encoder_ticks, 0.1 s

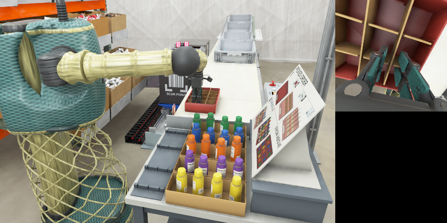R joints 95 12 76 95 -86 -76 98, 686 163 55, 0 0 -100, -27 -96 0, 26. Torso joints 569. Base. Camera 522 -1269 631, -1 91 -41, 100 0 -2
3129,2184,2909,3131,1066,1181,3160,26,569,0,0,2048

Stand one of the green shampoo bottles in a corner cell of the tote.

3135,2185,2911,3132,1071,1178,3160,26,569,0,0,2048
